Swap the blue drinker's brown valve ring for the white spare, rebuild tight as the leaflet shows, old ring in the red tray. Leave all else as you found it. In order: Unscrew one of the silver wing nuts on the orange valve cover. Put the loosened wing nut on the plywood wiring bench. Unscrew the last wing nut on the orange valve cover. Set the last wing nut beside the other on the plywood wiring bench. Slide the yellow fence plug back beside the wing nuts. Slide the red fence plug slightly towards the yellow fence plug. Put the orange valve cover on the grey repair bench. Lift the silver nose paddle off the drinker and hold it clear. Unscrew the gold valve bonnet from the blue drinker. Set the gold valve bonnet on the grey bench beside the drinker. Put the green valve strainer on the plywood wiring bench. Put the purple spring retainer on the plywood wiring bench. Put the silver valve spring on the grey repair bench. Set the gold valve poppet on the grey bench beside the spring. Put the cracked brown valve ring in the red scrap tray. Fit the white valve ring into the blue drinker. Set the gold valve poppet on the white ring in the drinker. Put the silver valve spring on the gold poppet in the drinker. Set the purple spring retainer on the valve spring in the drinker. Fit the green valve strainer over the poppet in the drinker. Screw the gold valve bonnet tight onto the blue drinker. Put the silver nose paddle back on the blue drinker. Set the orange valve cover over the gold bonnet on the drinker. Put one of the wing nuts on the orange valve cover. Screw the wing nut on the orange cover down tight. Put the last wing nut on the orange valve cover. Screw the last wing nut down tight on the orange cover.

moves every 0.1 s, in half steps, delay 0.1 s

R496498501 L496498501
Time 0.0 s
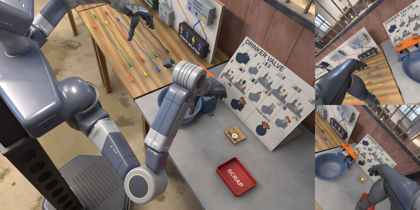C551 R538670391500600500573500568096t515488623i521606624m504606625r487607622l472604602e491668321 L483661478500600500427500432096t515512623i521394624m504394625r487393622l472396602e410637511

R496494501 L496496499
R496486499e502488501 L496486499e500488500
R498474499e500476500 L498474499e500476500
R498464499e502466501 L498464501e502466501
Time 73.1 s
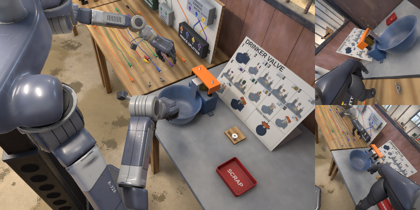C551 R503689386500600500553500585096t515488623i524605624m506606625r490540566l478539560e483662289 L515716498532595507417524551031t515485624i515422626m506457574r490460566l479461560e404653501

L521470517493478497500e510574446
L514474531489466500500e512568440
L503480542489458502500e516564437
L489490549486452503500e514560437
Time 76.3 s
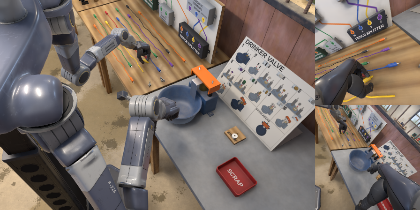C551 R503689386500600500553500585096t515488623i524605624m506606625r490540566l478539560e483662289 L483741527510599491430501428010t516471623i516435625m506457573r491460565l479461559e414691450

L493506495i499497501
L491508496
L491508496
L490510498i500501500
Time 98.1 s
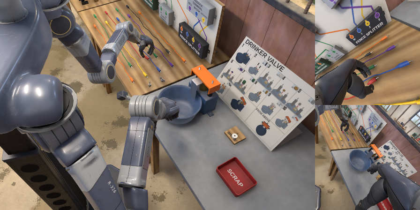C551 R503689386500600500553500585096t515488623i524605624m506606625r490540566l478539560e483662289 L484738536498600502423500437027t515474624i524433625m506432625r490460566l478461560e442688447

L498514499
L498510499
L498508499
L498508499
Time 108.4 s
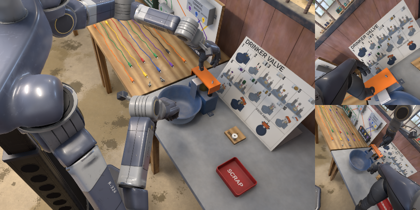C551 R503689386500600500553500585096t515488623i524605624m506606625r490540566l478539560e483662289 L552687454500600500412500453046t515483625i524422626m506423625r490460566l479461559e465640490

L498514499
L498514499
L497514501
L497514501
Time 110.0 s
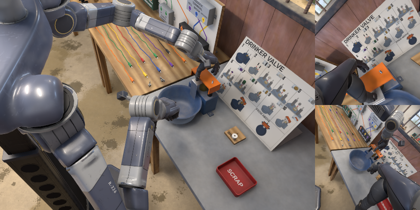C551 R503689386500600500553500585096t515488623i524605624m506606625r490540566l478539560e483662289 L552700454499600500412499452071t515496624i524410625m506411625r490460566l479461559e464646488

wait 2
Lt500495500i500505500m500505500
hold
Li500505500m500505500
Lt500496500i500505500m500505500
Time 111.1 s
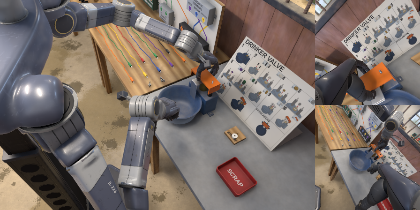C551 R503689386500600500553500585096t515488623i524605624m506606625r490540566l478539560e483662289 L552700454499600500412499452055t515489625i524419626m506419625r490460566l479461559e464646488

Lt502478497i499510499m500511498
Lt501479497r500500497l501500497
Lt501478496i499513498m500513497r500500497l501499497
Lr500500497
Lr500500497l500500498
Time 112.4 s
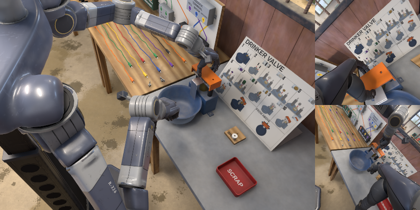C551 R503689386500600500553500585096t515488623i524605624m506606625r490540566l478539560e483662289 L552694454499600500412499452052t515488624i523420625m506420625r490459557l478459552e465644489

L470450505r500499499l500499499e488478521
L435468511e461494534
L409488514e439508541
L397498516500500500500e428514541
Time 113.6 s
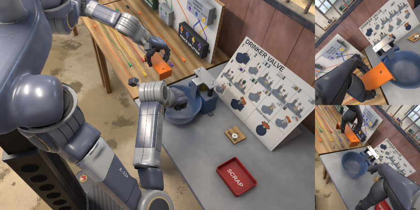C551 R512689400500600500562500579096t515488623i524605624m506606625r490540566l478539560e493663302 L497688463500600500412501452052t515488624i523420626m506420625r490458556l478458551e421645506

R553498579501518496500 L418556511e391502483
R556498577501520496500 L437574508500500500500e411504476
R558498578503520497500 L458590503e438514476
R557500580503518497500 L477598499e479514488
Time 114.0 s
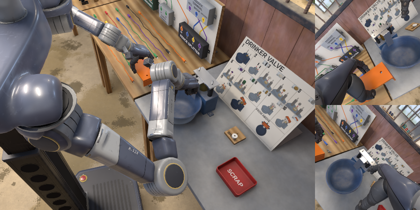C551 R524689418502600501572498569096t515488623i524605624m506606625r490540566l478539560e503660321 L481702466501600500412501452052t515488624i523420626m506420625r490458556l478458551e397646502

R557500580503518497500 L490600498e508514497
R558500578503518497500 L496598499e512524492
R558498578503518497500 L497586497
R556498577501520496500 L497568497
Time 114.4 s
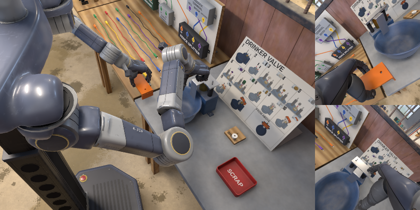C551 R537689436503600502581497559096t515488623i524605624m506606625r490540566l478539560e508654339 L480724466500600500412500452052t515488624i523420626m506420625r490458556l478458551e395650499

R550506571501518496500 L496548499
R543524560503514497500 L498530499
R532538538503510497500 L499520497
R516546513e491502522 L500516496e513502505
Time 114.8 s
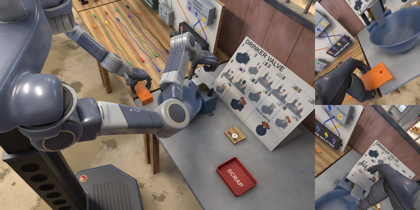C551 R547693452504600502587496549096t515488623i524605624m506606625r490540566l478539560e506649358 L480734466500600500412500452052t515488624i523420626m506420625r490458556l478458551e395656496

R505542498 L499510497t500477497r500499499e516496508
R500530496
R497520497
R497516497500500500500
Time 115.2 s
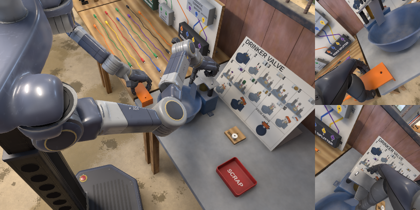C551 R548701453505600503588495548096t515488623i524605624m506606625r490540566l478539560e505650361 L480736466500600500412500452052t514488624i523420626m506420625r490457556l478458551e397656497

R499512497
hold
L499500497
hold
hold
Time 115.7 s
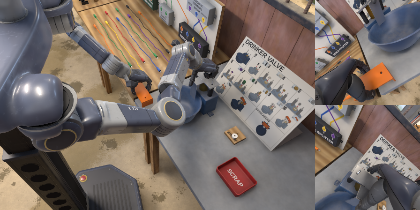C551 R548703453504600502588495548096t515488623i524605624m506606625r490540566l478539560e504651361 L480736466500600500412500452052t513488624i523421626m506420625r490457556l478458551e397656497

hold
R497498497
R498496495 Lt503477496m500512497
R498496495
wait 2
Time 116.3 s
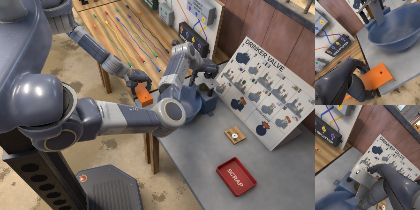C551 R548703452504600502588495547096t515488623i524605624m506606625r490540566l478539560e504651361 L480736466500600500412500452052t514488624i523420626m506420625r490457556l478458551e397656497

Rt500504501i500493501m500496500 Lt501483498i500508499m500509498
Ri500492501m500495500 Lt500494500i500503500m500503500
Rt500504501i500493501m500495500 Lt500501500i500499500m500499500
Rt500507501i500495500m500495500 Lt500502500i500498500m500498500
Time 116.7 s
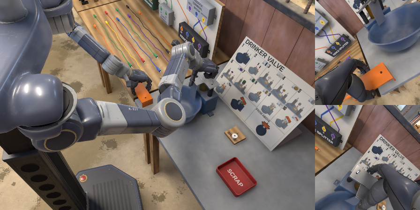C551 R548703452504600502588495547095t515491624i524599625m506603625r490540566l478539560e504651361 L480736466500600500412500452053t514488624i524420626m506420626r490457556l478458551e397656497

Ri499500500m500495500 Lt500503500i500497500m500497500
Rt500505500i500501500m500495500 Lt500504500i500496500m500496500
Rt500499500m500495500 Lt500505500i500495500m500495500r500502504l501502503
Rt500506501i500494501m500496500r500501499l501500499 Lt500503500i500496500r500501503l501503504
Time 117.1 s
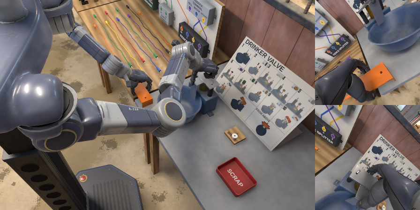C551 R548703452504600502588495548087t515496625i524599625m506598625r490540566l478539560e504651361 L480737466500600500412500452060t514492624i524417626m506417626r490457556l478458551e397656497

Rt500522502i499487502m500489500r500500498l501500497 Lt501501500r500502507l500501504
Rt501537499i499480501m500482499r500500497 Lr500501504l500501502
Rt502540498i499479501m500480499r500500497 Ll500500502
Rr500500497l501500497 Lr500500502
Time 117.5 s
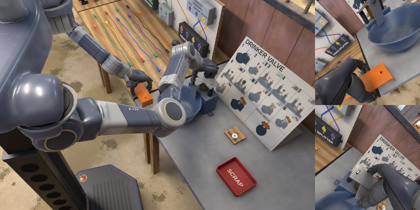C551 R548703452504600502588495548083t515498625i524597626m506597625r490540565l479539558e504651361 L480737466500600500412500452066t515494624i524413626m506413626r490460562l478460555e397656497

Rr500500497 Lr500500502l500500502
Rr500500497 Lr500500502
Rr500500497l500500498 Lr500500502l500500502
Lr500500502
Rr500501497l500500498
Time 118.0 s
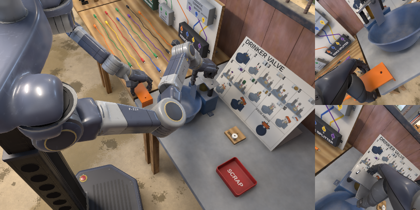C551 R548703452504600502588495548083t515499625i524596626m506597625r491540559l479539554e504651361 L480737466500600500412500452066t515494624i524413626m506413626r490460565l478460558e397656497

Ll501500501
Ll501501501
Rr499501499l500501499
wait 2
Rr500501499l500501499
R497496497
R497492497
R497488497r500502499l500501500
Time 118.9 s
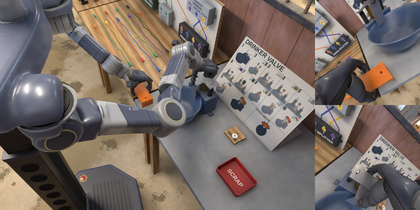C551 R548703452504600502588495548083t515499625i524597626m506597625r490542556l478541551e504651361 L480737466500600500412500452066t515494624i524413626m506413626r490460566l479461559e397656497

R497482497
R497478497
R497476497
R497476497
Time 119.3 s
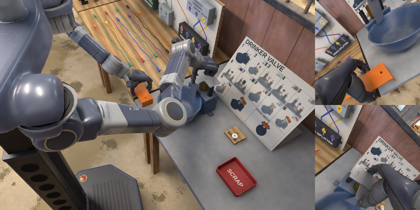C551 R548700452504600502588495548083t515499625i524597626m506597625r490543556l478542551e505650361 L480737466500600500412500452066t515494624i524413626m506413626r490460566l479461559e397656497

R497474497
R497472497
R497474497 L499496497
R499474497
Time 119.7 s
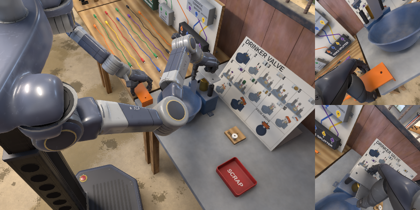C551 R548695452504600503588495548083t515499625i524596626m506597625r490543556l478542551e505649360 L480737466500600500412500452066t515494624i524413626m506413626r490460566l479461559e397656497

R499476497
R499484497 L498498499
hold
R499496497
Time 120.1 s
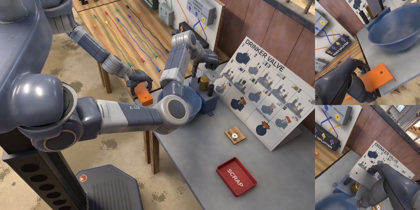C551 R548691452504600502588495548083t515499625i524596626m506597625r490543556l478542551e506647361 L480736466500600500412500452066t515494624i524413626m506413626r490460566l479461559e397656497

hold
R496494494 L497496497
R485486477500496500500 L499482497
R472478457500492500500e514508452 L499464497
R458482437500486500500e512518430 L499444497
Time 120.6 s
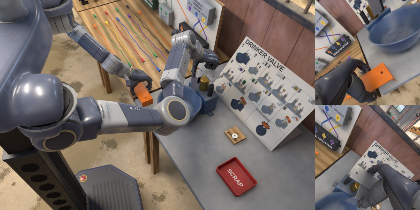C551 R547690451504600502587495549083t515499625i524596626m506597625r490543556l478542551e507648358 L480735466500600500412500452066t515494624i524413626m506413626r490460566l479461559e397655497

R447494421499482502500e505530416 L497426497
R441500415499480502500e496534411 L501408496
R440500412497480501500e489532412 L506398496
R441498415497482503500e484528414 L521398495
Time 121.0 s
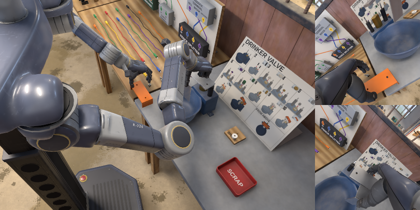C551 R537688435504600503581495559083t515499625i524596626m506597625r490543556l478542551e508654340 L480719466500600500412500452066t515494624i524413626m506413626r490460566l479461559e396648501

R441500415497482503500e479526417 L540404492500504500500
R441502415497480503500e471526416 L563422488500516500500
R442502413497480501500e464522415 L583442485500530500500
R442500413499480502500e458518415 L595462481500534500500
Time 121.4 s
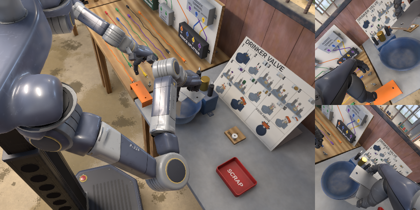C551 R524688417502600502572497570083t515499625i524596626m506597625r490543556l478542551e503660321 L489699465500600500410500457066t515494624i524413626m506413626r490460566l479461559e406640507

R441500415499480504500e454516415 L602478480500532500500
R441500415497480503500e446510417 L605490479501530498500
R442500417497482501500e441504419 L605494479501530498500
R447500426499484502500 L604496480501530498500
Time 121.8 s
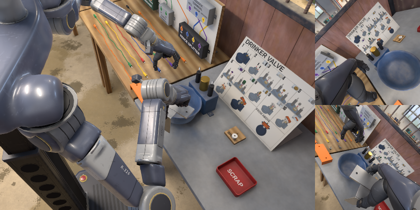C551 R512688398501600501561498579083t515499625i524596626m506597625r490543556l478542551e492664302 L511693461500600500402500481066t515494624i524413626m506413626r490460566l479461559e427634509

R455500440499486504500 L603496482499530497500e583482481
R473498464497490501500 L605498483498530499500e586482473
L605500485500528500500e581486469
R500500500499500502500 L595516488501526498500e572504464
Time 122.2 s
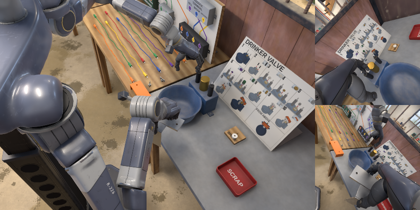C551 R503688385501600501553499585083t515499625i524596626m506597625r490543556l478542551e482663289 L535692456500600500400500504066t515494624i524413626m506413626r490460566l479461559e446629505

L579532490501522498500e560522461
L543550495501512498500e534528473
L511560500501504498500
L494550504
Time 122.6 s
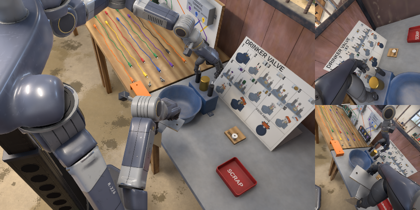C551 R504689385500600500553500585083t515499625i524596626m506597625r490543556l478542551e482663289 L552698454500600499402500520066t515494624i524413626m506413626r490460566l479461559e459632497

L492534503
L495524502
L497520501
hold
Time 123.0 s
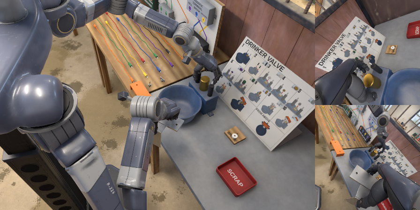C551 R503688385500600500553500585083t515499625i524596626m506597625r490543556l478542551e482663289 L552707454500600500402500520066t515494624i524413626m506413626r490460566l479461559e459637496

hold
R496498499
hold
hold
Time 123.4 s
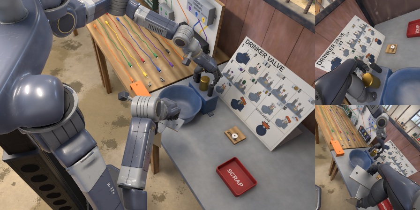C551 R503689385500600500553500585083t515499625i524596626m506597625r490543556l478542551e482663289 L552708454500600500402500520066t515494624i524413626m506413626r490460566l479461559e459637496

hold
hold
R498500499
hold
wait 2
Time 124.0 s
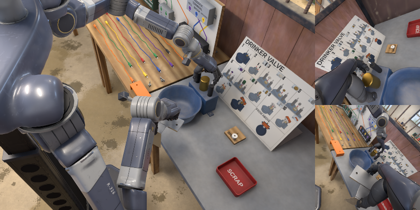C551 R503689385500600500553500585083t515499625i524596626m506597625r490543556l478542551e482663289 L552708454500600500402500520066t515494624i524413626m506413626r490460566l479461559e459637496

Lt500495500i500504500m500505500
hold
Lt500495500i500504500m500505500
Lt500495500i500504500m500505500
Li500505500m500505500
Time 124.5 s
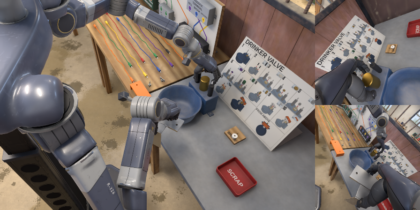C551 R503689385500600500553500585083t515499625i524596626m506597625r490543556l478542551e482663289 L552708454500600500402500520057t515490624i524417626m506418626r490460566l479461559e459637496

Lt500496500m500505500
Lt500496500i500505500m500506500
Lt500496500i500505500m500506500
Lt499496500i500506500m500506500
